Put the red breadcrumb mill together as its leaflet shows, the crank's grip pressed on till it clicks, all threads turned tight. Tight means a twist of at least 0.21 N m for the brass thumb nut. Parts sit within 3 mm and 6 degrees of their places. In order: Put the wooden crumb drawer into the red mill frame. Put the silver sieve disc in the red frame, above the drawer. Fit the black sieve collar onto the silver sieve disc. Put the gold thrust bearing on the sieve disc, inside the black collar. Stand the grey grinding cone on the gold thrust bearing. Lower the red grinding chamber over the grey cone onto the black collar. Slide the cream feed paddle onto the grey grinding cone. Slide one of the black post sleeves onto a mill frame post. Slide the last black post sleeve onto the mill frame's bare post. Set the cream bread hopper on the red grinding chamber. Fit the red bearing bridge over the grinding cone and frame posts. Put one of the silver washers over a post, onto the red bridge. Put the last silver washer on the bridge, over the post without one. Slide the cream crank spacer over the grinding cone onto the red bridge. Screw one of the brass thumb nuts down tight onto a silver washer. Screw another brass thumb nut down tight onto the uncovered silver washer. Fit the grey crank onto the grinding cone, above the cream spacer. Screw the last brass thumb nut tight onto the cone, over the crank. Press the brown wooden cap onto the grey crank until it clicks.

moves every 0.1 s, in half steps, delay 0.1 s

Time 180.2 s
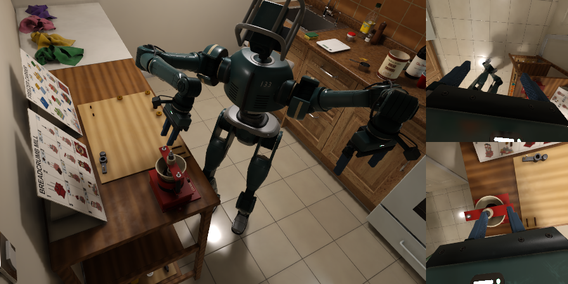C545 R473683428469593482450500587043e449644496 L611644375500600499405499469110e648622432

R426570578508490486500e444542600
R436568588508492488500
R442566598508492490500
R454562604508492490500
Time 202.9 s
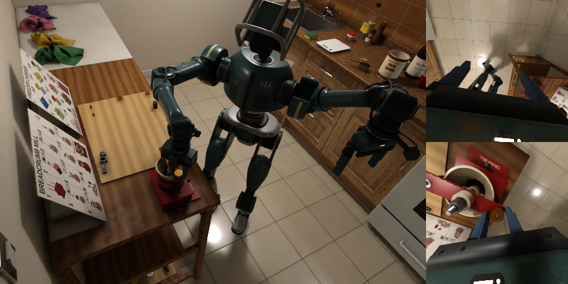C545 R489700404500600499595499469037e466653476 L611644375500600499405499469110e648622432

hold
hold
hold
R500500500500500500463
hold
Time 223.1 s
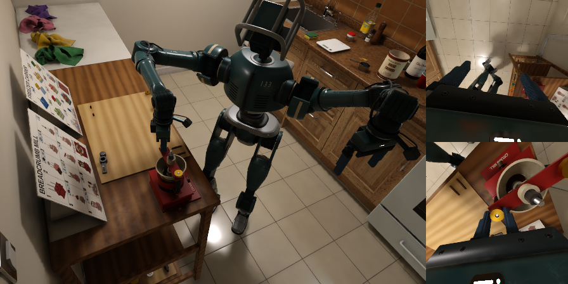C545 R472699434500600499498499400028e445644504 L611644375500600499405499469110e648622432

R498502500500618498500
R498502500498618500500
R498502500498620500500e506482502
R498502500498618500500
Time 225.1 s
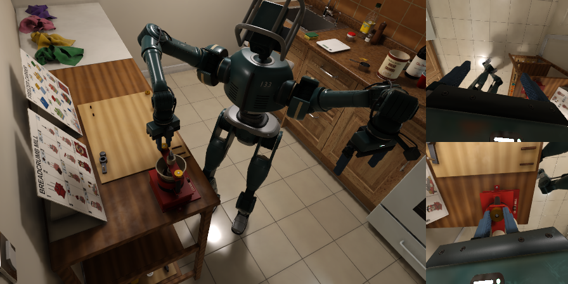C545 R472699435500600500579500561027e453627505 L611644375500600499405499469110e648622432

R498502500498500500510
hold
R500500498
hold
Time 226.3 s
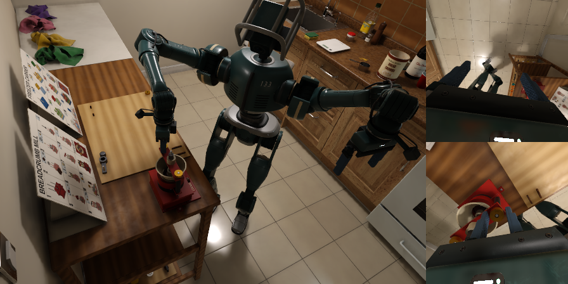C545 R472700435500600499484501599037e449633505 L611644375500600499405499469110e648622432

R500500500500386500500
R500500500500386500500e494512502
R500500500500386500500
R500500500500386500500
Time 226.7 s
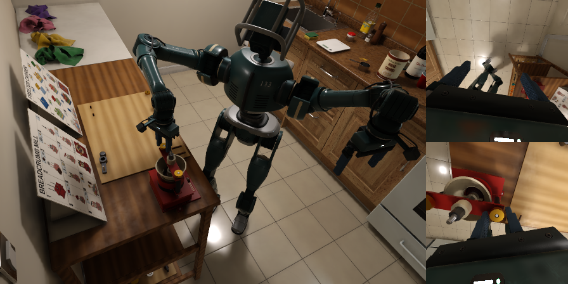C545 R472700435500600499415500553037e447637505 L611644375500600499405499469110e648622432

R500500500500386500500
R500500500500386500500
R500500500500386502500e496512498
R502502500502386500500
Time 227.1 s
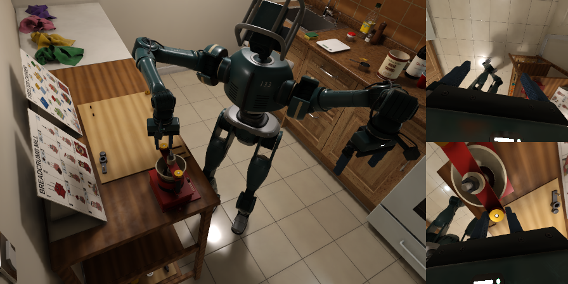C545 R472699435500600499404500471037e445641505 L611644375500600499405499469110e648622432

R500500500502386500500
R500500500500388500500
R500500500500388500500e498506500
R500502500500386500500
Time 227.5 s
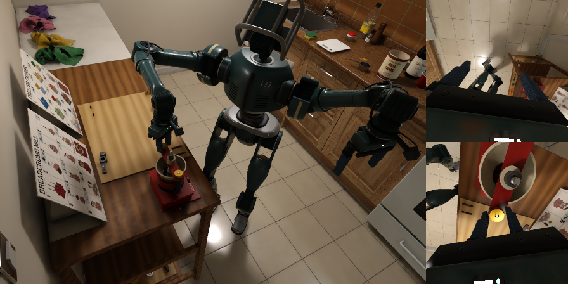C545 R472700434500600499457499410037e444644505 L611644375500600499405499469110e648622432

R500500500500386500500
R500500500502386500500
R500500500500386500500
R500500500500386500500e498508498
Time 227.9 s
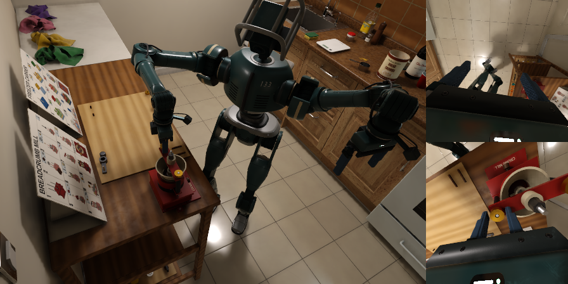C545 R472700435500600499539499408037e444647504 L611644375500600499405499469110e648622432

R500500500500386500500
R502500500500386502500
R500502500500412502500
R500500500502456500500
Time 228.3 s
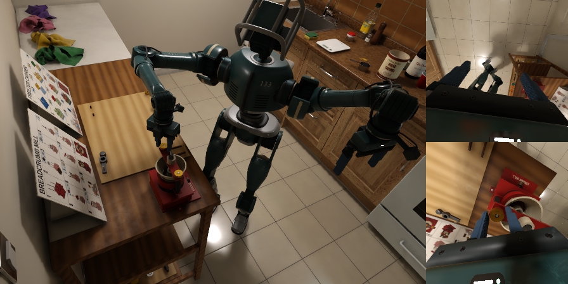C545 R472700435500600499595500469037e443649504 L611644375500600499405499469110e648622432

hold
hold
hold
R500500500498500500463
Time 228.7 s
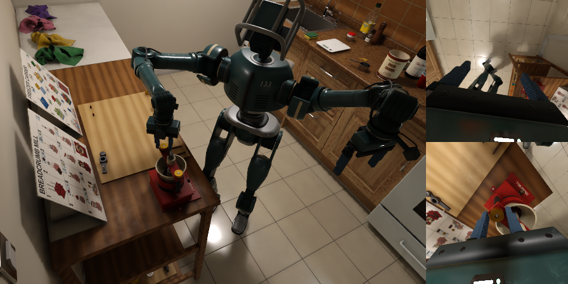C545 R472700435500600500599500488037e443650504 L611644375500600499405499469110e648622432

hold
R500500500500500500500
hold
R500500500500526500500
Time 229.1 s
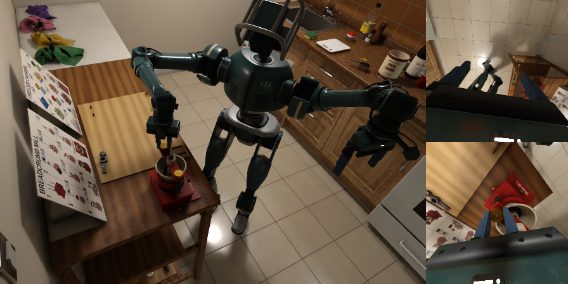C545 R472700435500600499599500488027e443650504 L611644375500600499405499469110e648622432

R500500500500570500500e504488500
R500500500500602500500
R500500500500612500500
R500500500500614500500
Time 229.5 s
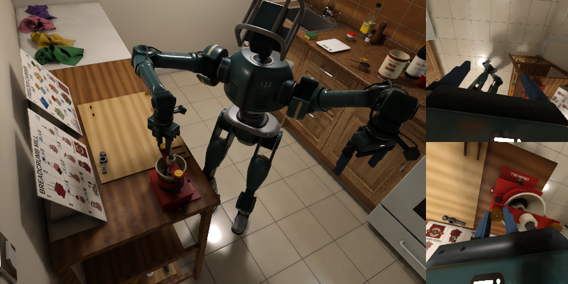C545 R472700435500600499579500438027e443648504 L611644375500600499405499469110e648622432

R500500500500614500500e504484502
R500500500500614500500
R500500500498614500500
R500500500498614500500
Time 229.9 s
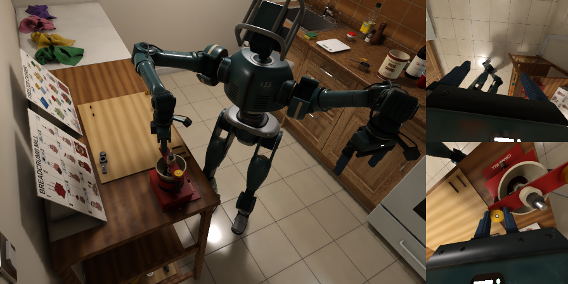C545 R472700434500600500505500400027e444646504 L611644375500600499405499469110e648622432

R500500500498614500500e504484502
R500500500498614500500
R500500500498614500500
R500500500498614500500
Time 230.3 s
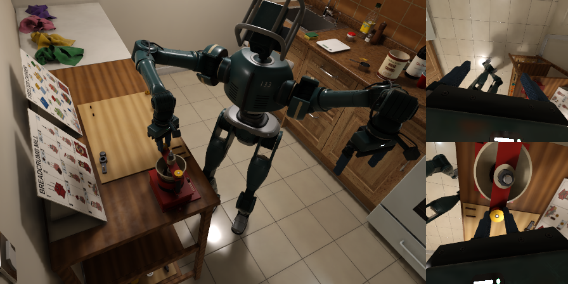C545 R472700434500600500429500429027e445643504 L611644375500600499405499469110e648622432

R500500500498614500500e504484504
R500500500498614502500
R500500500498612502500
R500500500498614502500e508480502
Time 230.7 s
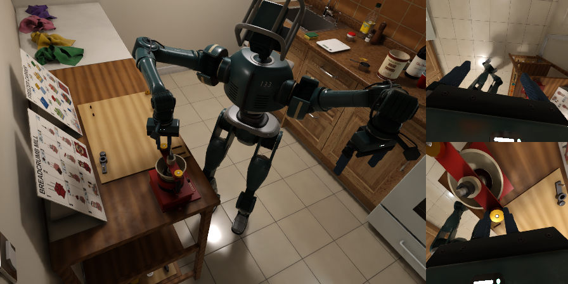C545 R472700434501600500400501506027e446640505 L611644375500600499405499469110e648622432

R500500500498614502500
R500500500500614502500
R500500500500614500500
R500500500500614500500e512476502
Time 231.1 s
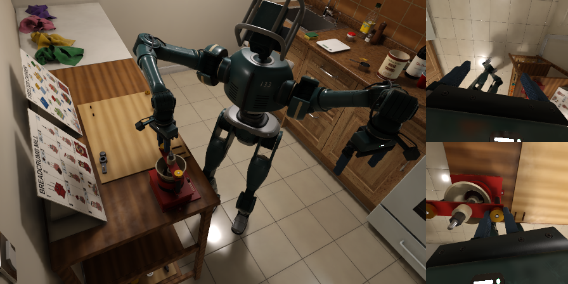C545 R472700434500600499438501579027e447637505 L611644375500600499405499469110e648622432

R500498500500614500500
R500498500500614500500
R500498500498614500500
R500498500498614500500
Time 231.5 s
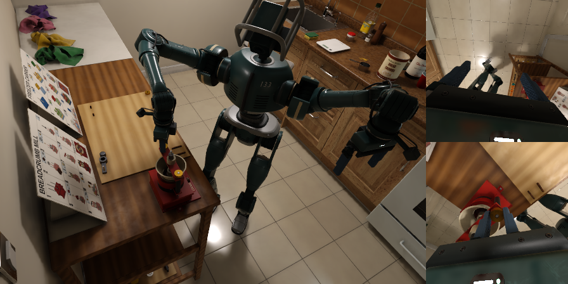C545 R472700435500600500518500598027e450632505 L611644375500600499405499469110e648622432

R500498500498614500500e516474500
R498498500498590500500
R498498500498544500500
hold
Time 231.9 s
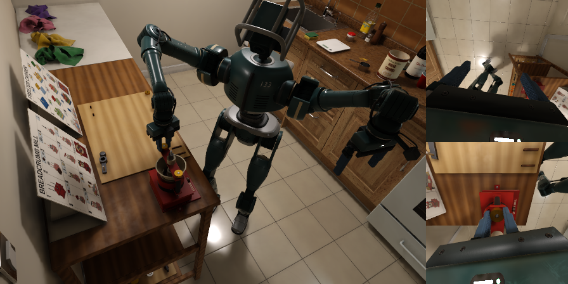C545 R472700435500600500578500563027e453628505 L611644375500600499405499469110e648622432

hold
R498498500498500500510
hold
hold
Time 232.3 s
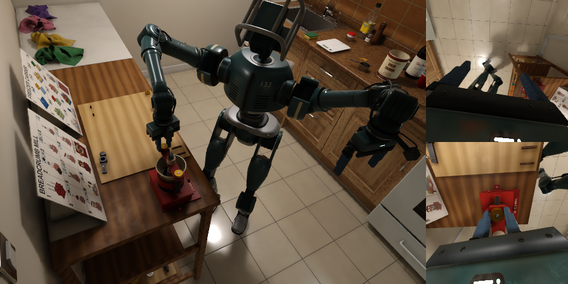C545 R472700435500600499579500562035e453628505 L611644375500600499405499469110e648622432

hold
R502500500500492502500
R502500500500452502500
R500500500502410500500
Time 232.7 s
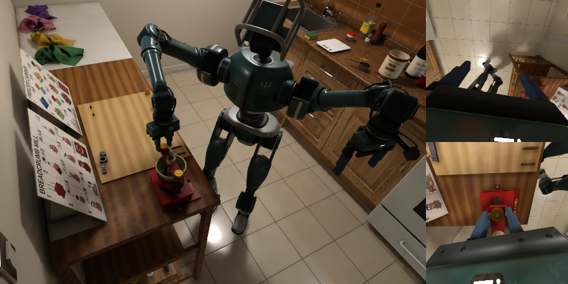C545 R472700435500600499574501567037e452628505 L611644375500600499405499469110e648622432

R498502500502392500500
R500502500500388500500
R502502500500386500500
R500500500500386500500e492516498
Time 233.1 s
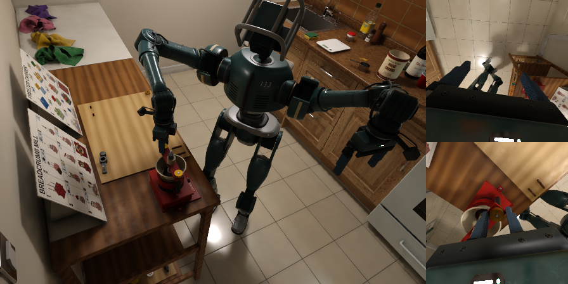C545 R472700435500600499504501600037e449632505 L611644375500600499405499469110e648622432

R498500500500386500500
R500500500500386502500
R500502500500386502500
R500500500502386500500
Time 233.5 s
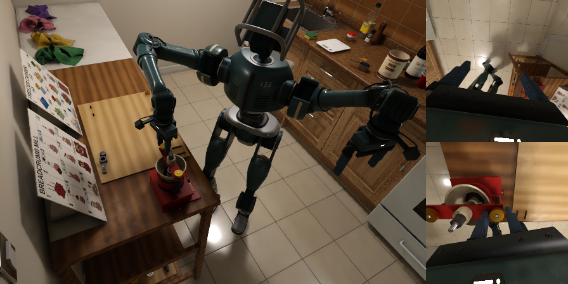C545 R472700435500600499428500569037e447636505 L611644375500600499405499469110e648622432

R500500500502386500500e494514498
R500500500500386500500
R502500500500386500500
R500500500500386500500
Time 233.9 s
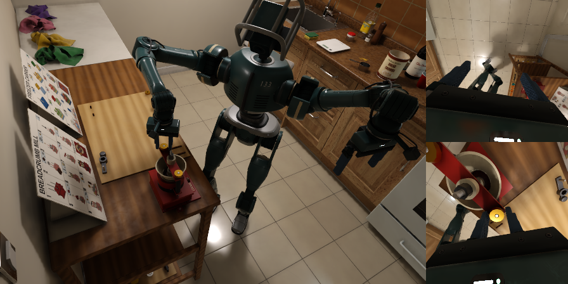C545 R472700435500600499400500492037e446640505 L611644375500600499405499469110e648622432

R500502500500386500500e496510500
R500500500500386500500
R500500500502386500500
R500500500502386500500
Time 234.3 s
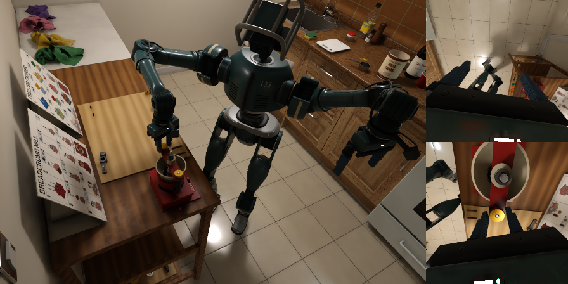C545 R472700435500600499440499420037e445643505 L611644375500600499405499469110e648622432

R500500500500388500500
R500500500500386500500e498508500
R500500500500386500500
R500500500500386500500
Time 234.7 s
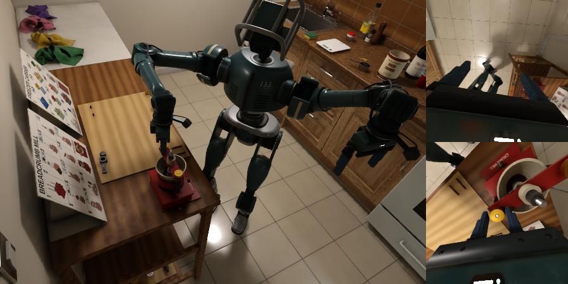C545 R472700434500600499520499402037e444646504 L611644375500600499405499469110e648622432

R500502500500386500500
R500500500500386500500e498506500
R502500500500386502500
R500500500500394502500
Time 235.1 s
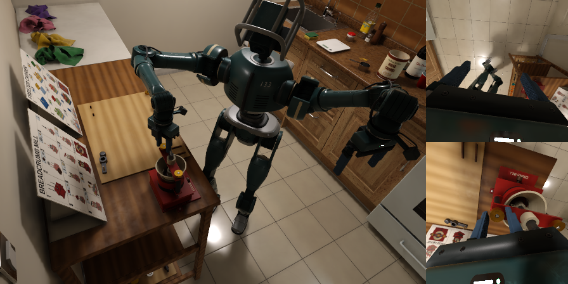C545 R472700435500600499587499450037e443648504 L611644375500600499405499469110e648622432

R500502500502434500500
R500500500502476500500
R500500500500496500500
hold
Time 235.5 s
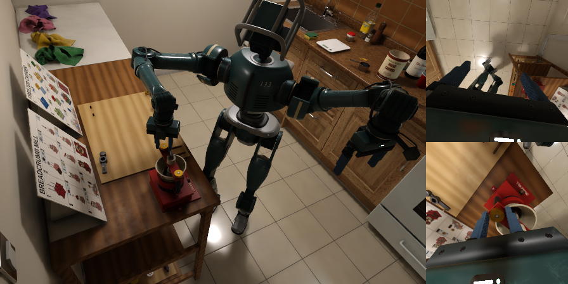C545 R472700435500600500599500489037e443650504 L611644375500600499405499469110e648622432

R500500500500500500463
R500500500500500500500
hold
hold
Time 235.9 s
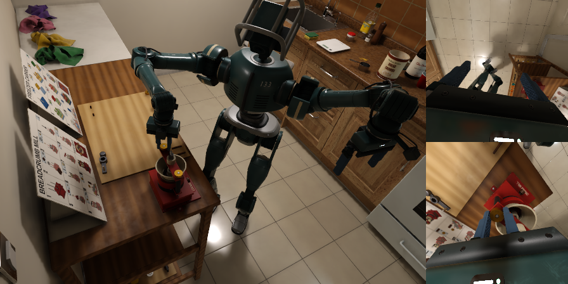C545 R472700435500600499599500489027e443650504 L611644375500600499405499469110e648622432

R500500500500508500500
R500500500500548500500
R500500500500590500500e502488502
R500500500498610500500
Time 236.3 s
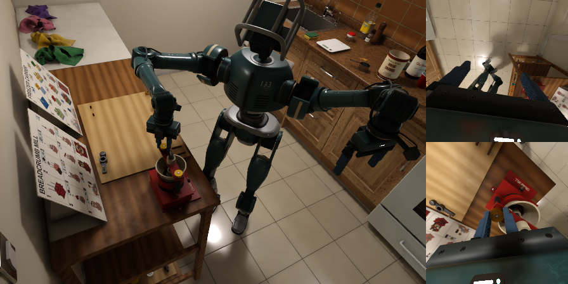C545 R472700435500600499594500465027e443650504 L611644375500600499405499469110e648622432

R500500500498614500500
R500500500498614500500
R500500500498612500500e504486502
R500500500498614500500
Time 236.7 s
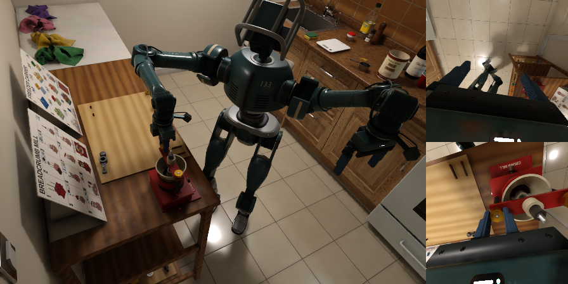C545 R472700434500600500537500407027e444648504 L611644375500600499405499469110e648622432

R500500500498614500500
R500500500498614500500e502486504
R500500500498614500500
R500500500498614500500
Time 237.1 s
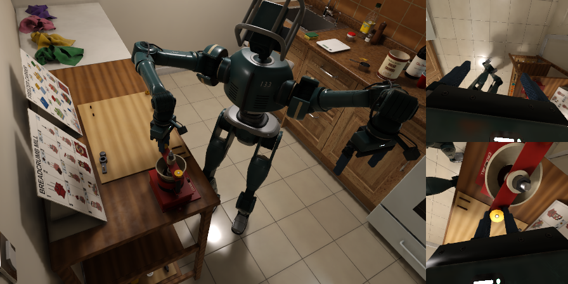C545 R472700434500600500455500410027e444645504 L611644375500600499405499469110e648622432

R500500500498616500500e504484504
R500500500498614500500
R500500500498614502500
R500500500498614502500
